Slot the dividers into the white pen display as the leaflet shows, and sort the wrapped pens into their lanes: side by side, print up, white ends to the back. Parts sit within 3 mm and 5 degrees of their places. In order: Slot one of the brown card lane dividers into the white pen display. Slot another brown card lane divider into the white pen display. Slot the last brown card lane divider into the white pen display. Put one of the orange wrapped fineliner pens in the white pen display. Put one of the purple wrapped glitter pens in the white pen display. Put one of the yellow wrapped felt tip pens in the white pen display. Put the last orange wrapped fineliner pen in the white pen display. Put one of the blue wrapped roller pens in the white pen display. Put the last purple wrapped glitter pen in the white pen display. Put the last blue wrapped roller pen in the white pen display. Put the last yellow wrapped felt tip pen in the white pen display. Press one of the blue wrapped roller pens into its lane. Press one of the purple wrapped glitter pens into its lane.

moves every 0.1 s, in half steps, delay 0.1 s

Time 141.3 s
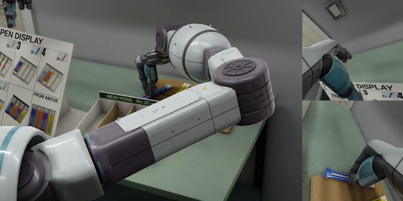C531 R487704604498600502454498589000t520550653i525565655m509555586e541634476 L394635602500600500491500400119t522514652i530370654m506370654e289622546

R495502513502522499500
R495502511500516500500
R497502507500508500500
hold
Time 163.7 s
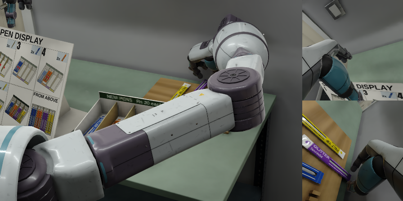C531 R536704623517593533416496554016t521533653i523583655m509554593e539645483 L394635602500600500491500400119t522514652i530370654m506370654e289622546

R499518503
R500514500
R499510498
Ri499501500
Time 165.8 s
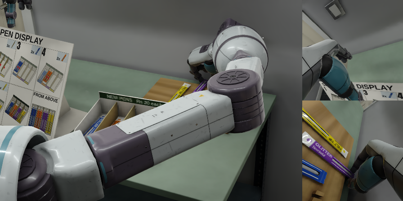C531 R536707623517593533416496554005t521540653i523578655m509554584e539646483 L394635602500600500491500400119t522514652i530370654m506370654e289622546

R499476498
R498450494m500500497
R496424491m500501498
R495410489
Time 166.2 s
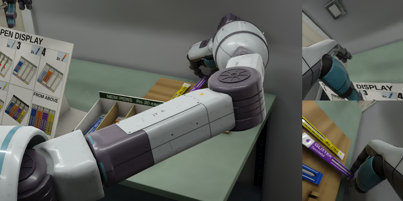C531 R535698622517593534416496554005t521540653i523578655m509554580e539642482 L394635602500600499491499400119t522514652i530370654m506370654e289622546

R491406487m500502498
R490406482500506500500
R482410474502520499500e514466454
R470418463502536499500e520468438
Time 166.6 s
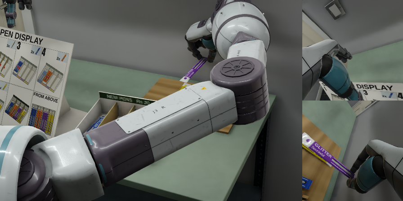C531 R533679618520592533419496559006t521540653i523578655m509556578e541635476 L394635602500600499491499400119t522514652i530370654m506370654e289622546

R462444456503546498500
R459470455505552497500
R461488457504554495500
R459494458504556495500
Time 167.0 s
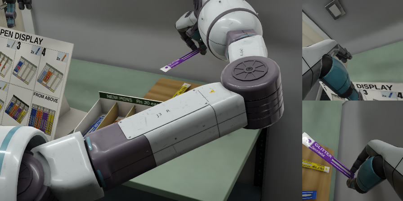C531 R526671608533591526444496583006t521540653i523578655m509556578e545629464 L394635602500600500491499400119t522514652i530370654m506370654e289622546

R460498460504556495500e502484479
R458500456503560493500e499492496
R456500450502568492500e491484516
R451500446502574492500e482472534
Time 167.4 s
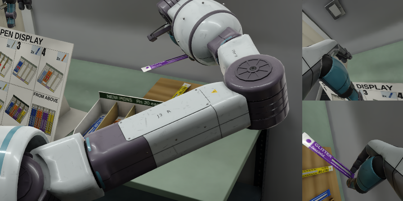C531 R518671598544589511484496599006t521540653i523578655m509556578e545627462 L394635602500600500491499400119t522514652i530370654m506370654e289622546

R448498441499578491500e470456552
R444500436496582491500e460448569
R444500432495582489500e449444581
R444500429492582488500
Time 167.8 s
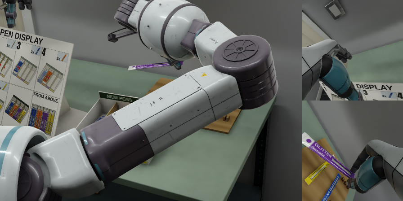C531 R508671584548587486538495592006t521540653i523578655m509556578e538618472 L394635602500600500491499400119t522514652i530370654m506370654e289622546

R442500426490582490500e429424583
R442500423489584491500e412396573
R443498418487582492500e400380559
R443496413487582495500e396384547
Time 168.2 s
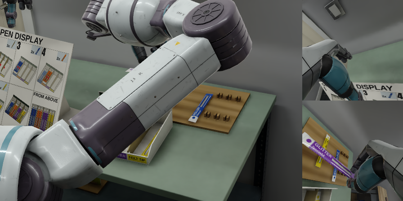C531 R496671567536583458581495558006t521540653i523578655m509556578e523600485 L394635602500600499491499400119t522514652i530370654m506370654e289622546

R443496410488582496500e410408535
R445496409488582496500e420424526
R445498409486580500500e430434514
R444498412487578502500e441442502
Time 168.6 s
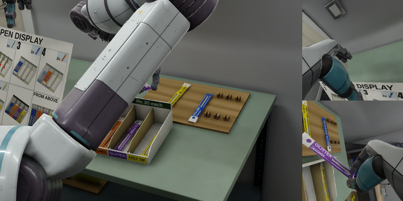C531 R484671548508580440600495507006t521540653i523578655m509556578e507583489 L394635602500600499491499400119t522514652i530370654m506370654e289622546

R449498419488572504500e464462493
R458498432489560502500
R469498451492544503500
R480500470493528505500
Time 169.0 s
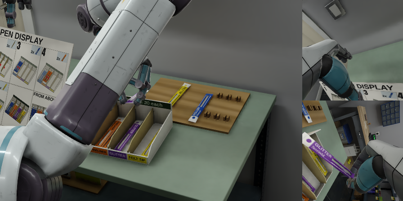C531 R475671533483577438594495467006t521540653i523578655m509556578e503577486 L394635602500600500491500400119t522514652i530370654m506370654e289622546

R488498486495514503500
hold
hold
R498500501
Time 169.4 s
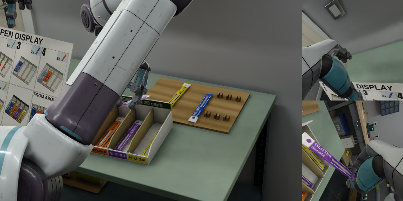C531 R473671531478575438592495461006t521540653i523578655m509556578e503577486 L394635602500600500491500400119t522514652i530370654m506370654e289622546

R498506501
R494526502501502502500e505512511
R489546502503504501500e521534520
R488558504503504498500e527546525
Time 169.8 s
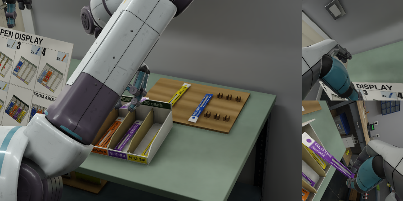C531 R472675532477576439592496460006t521540653i523578655m509556578e505580488 L394634602500600500491500400119t522514652i530370654m506370654e289622546

R492564503e518542526
R497564502502502499500e506532527
R498562501
R498552501
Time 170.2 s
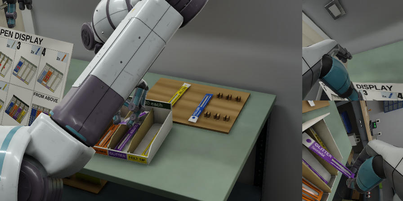C531 R471688532477576440591495459006t521540653i523578655m509556578e507587494 L394635602500600500491500400119t522514652i530370654m506370654e289622546

R500542500
R500528500
R500518500
R500508500
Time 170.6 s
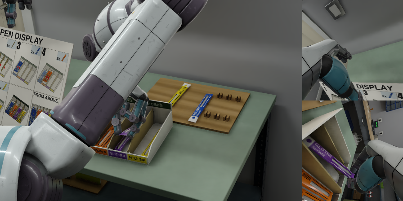C531 R471695532477576440591495459006t521540653i523578655m509556578e506590497 L394635602500600500491500400119t522514652i530370654m506370654e289622546

hold
hold
Rt501509498i501491498
Rt500502500i500498500
Rt500499500i500501500
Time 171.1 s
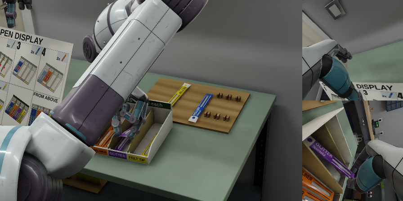C531 R471695532477577440591495458007t521540653i523579655m509556578e506590497 L394635602500600500491500400119t522514652i530370654m506370654e289622546

hold
Rt500499499i500501499
Rt500499500
Rt500496500i499503500
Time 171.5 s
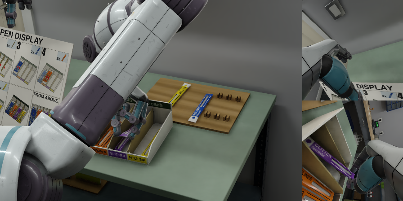C531 R471695532477577440591495458010t521538653i523580655m509556578e506590497 L394635602500600500491500400119t522514652i530370654m506370654e289622546

Ri499504500
Ri499503500m500499503
Rt500498500i500501500m500498508
Rm500498509
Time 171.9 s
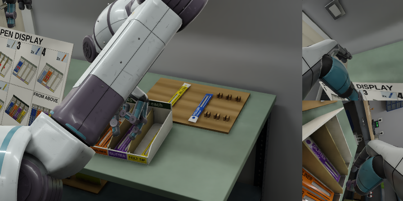C531 R471695532477577440591495458015t521534653i523584655m509555581e506590497 L394635602500600500491500400119t522514652i530370654m506370654e289622546

Ri500499500m500499509
Rm499500506
Rm499500504
Rm500500503
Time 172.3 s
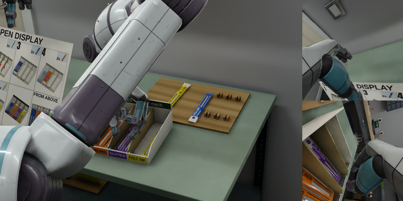C531 R471695532477577440591495458014t521534653i523583655m508554591e506590497 L394635602500600500491500400119t522514652i530370654m506370654e289622546

R500494500t500502500i500498500
R501470502t501505500i501495500
R508446509506500498500m500501501e505478472
R528432527517500493500t500504500i500495500e509470457
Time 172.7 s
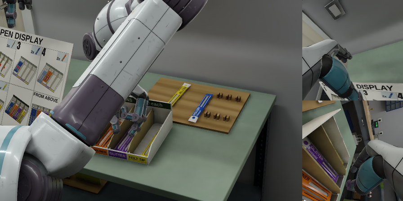C531 R472690533477578441591495458009t521537653i524579655m509554593e507587494 L394635602500600499491499400119t522514652i530370654m506370654e289622546

R552438544528502488500t500504500i500495500e512470453
R570462559536502482500i500495500e512476458
R578486568541502479500t500504500i501495500e515486465
R582498573546500478500t500504500i501495500e517494469
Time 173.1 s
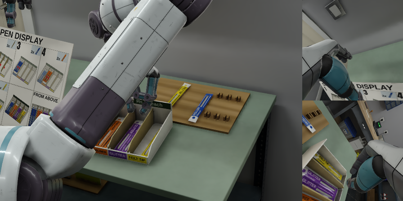C531 R484682545485591462590496456002t522541653i524573655m509555593e510583486 L394635602500600500491500400119t522514652i530370654m506370654e289622546

R582500573546500478500t500504500i501495500e518496470
R583500571546500478500t500504500i501495500
R583500571547500477500t500504500i500495500
R580502571549500479500t500504500i500496500e538526474
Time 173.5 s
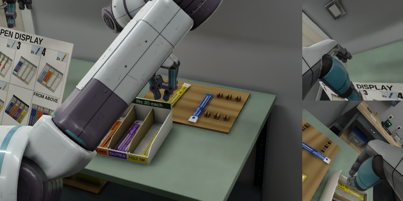C531 R502682561498600492589498454000t522546653i525568655m509555593e513583481 L394635602500600500491500400119t522514652i530370654m506370654e289622546

R580502571549498479500t500504500i500497500e546540475
R583506571549498479500t500504500e540536480
R580510571547498477500t500503499i501495499m500500499
R574522568546500478500t500507497i501491497m500499496
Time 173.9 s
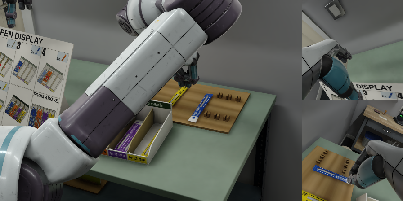C531 R519682577512596524589500454000t522549654i525566656m509555593e521589477 L394635602500600500491500400119t522514652i530370654m506370654e289622546

R565542560541500482500t500504499i501495499
R547570543530498487500m500500496e532560515
R530584526520498491500m500500497e534570518
R515576511m500500497e522554519
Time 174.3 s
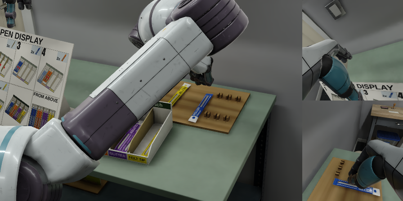C531 R530693588521588543589501454000t521549654i525565655m509554588e526599480 L394635602500600500491500400119t522514652i530370654m506370654e289622546

R505550504
R497522499m500500498
R498508497
Rt500503499
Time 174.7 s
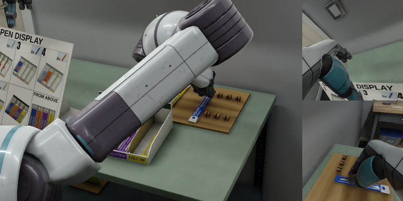C531 R530699588522587545589501455000t521549654i525565655m509554586e527603481 L394635602500600500491500400119t522514652i530370654m506370654e289622546

Ri500497499
Rm500500501
Rt500503498
R499502503m500501500
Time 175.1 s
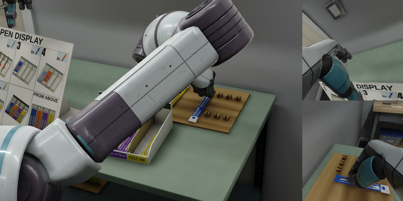C531 R531700588521587545589501455000t521549653i525566655m509554586e527603481 L394635602500600500491500400119t522514652i530370654m506370654e289622546

R502504506i501497499
R502508511i501497499m500500499
R502508511501502497500
R503510508
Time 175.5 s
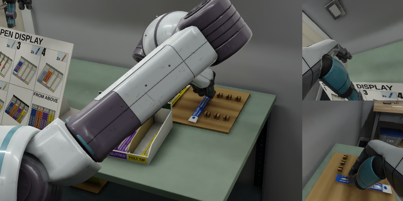C531 R531701590522587545589501454000t521549653i525565655m509554585e526603483 L394635602500600500491500400119t522514652i530370654m506370654e289622546

R503508508
R503508508
R502508506
R501510502
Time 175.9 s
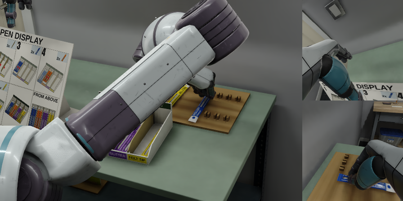C531 R531703591523586545589500454000t521549653i525565655m509554585e525604485 L394635602500600500491500400119t522514652i530370654m506370654e289622546

R501510502
R500508500
R500508500
R500506500
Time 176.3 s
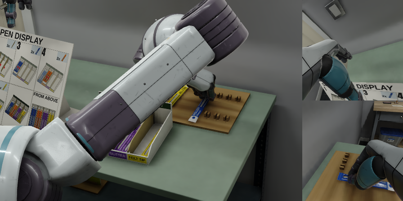C531 R532704592523586545589500454000t521549653i525566655m509554585e525605486 L394635602500600500491500400119t522514652i530370654m506370654e289622546

R500500500t500505499i501493498
Rm500500501
Rt500506499
Ri501493498
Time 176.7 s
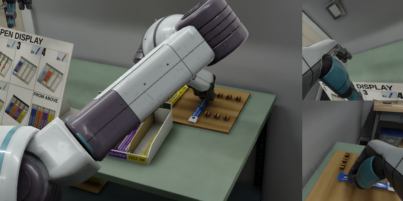C531 R531704592523586545589500454000t521549653i526565655m509554586e525605486 L394635602500600500491500400119t522514652i530370654m506370654e289622546

Ri501494498
Rt501507498i501493498
Rt501506499i500495499
Rt500502499i499501500m500500502
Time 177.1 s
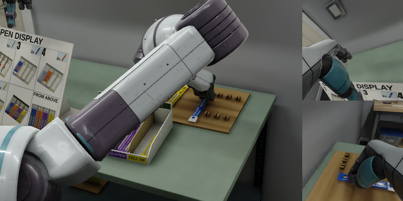C531 R531704592523586545589500454000t521549653i526564655m509554586e525605486 L394635602500600500491500400119t522514652i530370654m506370654e289622546

Rm500500503
R502504513i500501500m500500504e503512505
R506504530t500504499i500499500m500500503e506530515
R509502542t501507498i501497499m500500501e500528522
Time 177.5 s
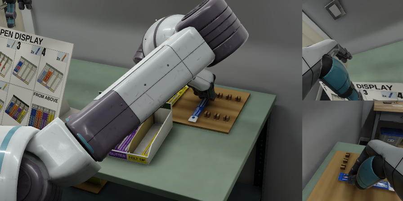C531 R532704594523586545589500454000t521548653i525564655m509554590e526607487 L394634602500600500491500400119t522514652i530370654m506370654e289622546

R512502545t501509498i501495498m500500498e492520527
R511502548i502491497m500500496
R511502548i501491497e487518531
R510502549e493530529
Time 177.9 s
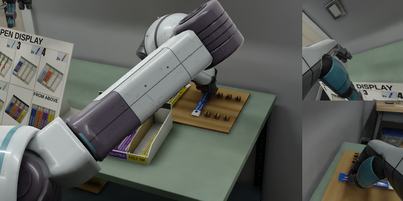C531 R534704604523587544589501454000t521550653i526565655m509554587e523611493 L394635602500600500491500400119t522514652i530370654m506370654e289622546

R511504548e495530525
R511504541
R508504533
R503504522
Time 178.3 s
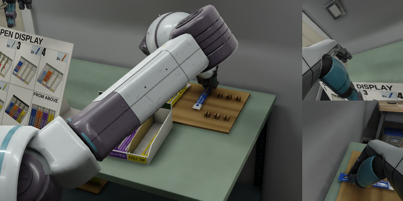C531 R536704612523587544589501454000t521550653i525565655m509554586e522615498 L394635602500600500491500400119t522514652i530370654m506370654e289622546

hold
R502504503
hold
hold
R501500502
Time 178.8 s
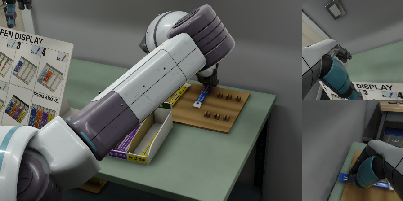C531 R536704613523586545589501454000t521550653i525565655m509554586e521615499 L394635602500600500491500400119t522514652i530370654m506370654e289622546

R501498502
R501496502t501504499i501495499m500500501
R501498502t501494500i499506500m500500503e506510498
R502498503t501485500i498515500m500500506e511520498
R505502507t501484500i498517500e511522498
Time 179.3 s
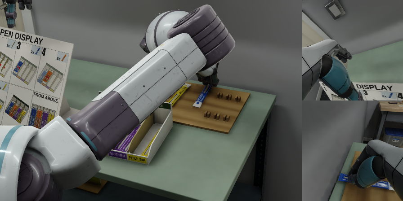C531 R536703614523586545589501454000t521547653i525567655m509554588e522617499 L394635602500600500491500400119t522514652i530370654m506370654e289622546

R505502514500498500500e504516502
R506500515i499506500
R507500517500498500500
R507500517
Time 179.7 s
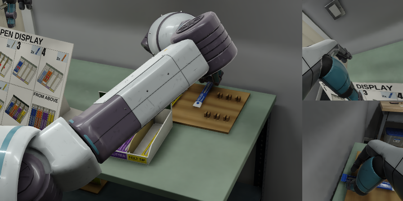C531 R537704616522587545589501454014t522533653i523582655m509554592e522619500 L394635602500600500491500400119t522514652i530370654m506370654e289622546

R505502514500498500500
R505502511
hold
hold
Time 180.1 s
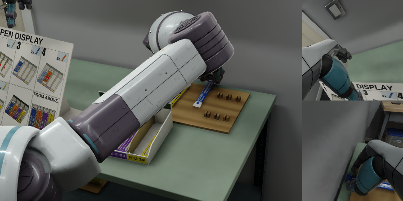C531 R538704619522587545589501455015t522533653i523582655m509554592e521620501 L394635602500600500491500400119t522514652i530370654m506370654e289622546

hold
R498506501502498499500
R499514503503496501500
R499518503
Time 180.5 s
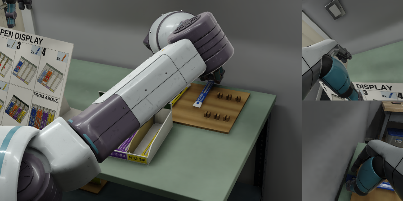C531 R538705619522586546590501456015t522533653i523582655m509554592e521620501 L394635602500600500491500400119t522514652i530370654m506370654e289622546

R500516500
hold
hold
hold
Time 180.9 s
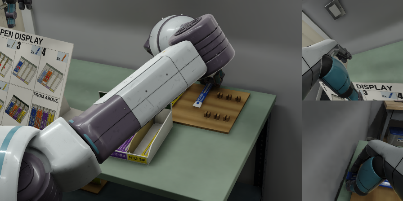C531 R538707619521586546590501457015t522533653i523582655m509554592e521621501 L394635602500600500491500400119t522514652i530370654m506370654e289622546

Rt500504500i501495500
Rt500506500i501494500
Ri501494500
Rt499505500i500494500
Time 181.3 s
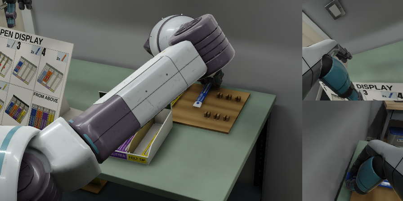C531 R538707619521586546590501457009t522537653i524578655m509554592e521621501 L394635602500600500491500400119t522514652i530370654m506370654e289622546

Rt499502499i500496499
Rt500507498i501491497m500500498
Rt501513496i502487495m500499496
Rt502515496i502487496
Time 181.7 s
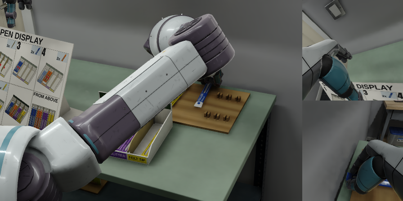C531 R538707619521586546590501457007t521537653i524575655m509554591e521621501 L394635602500600500491500400119t522514652i530370654m506370654e289622546

Rt502515496i502487496m500500496
Rm500500496
Rm500500496
Rm500500496
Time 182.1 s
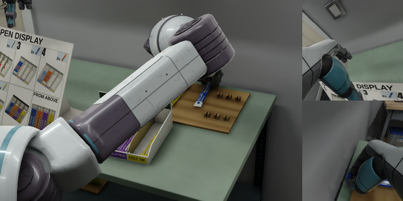C531 R538707619521586546590501457006t521538653i524575655m509554586e521621501 L394635602500600500491500400119t522514652i530370654m506370654e289622546

hold
R500488500m500500496
R499462498
R498434497
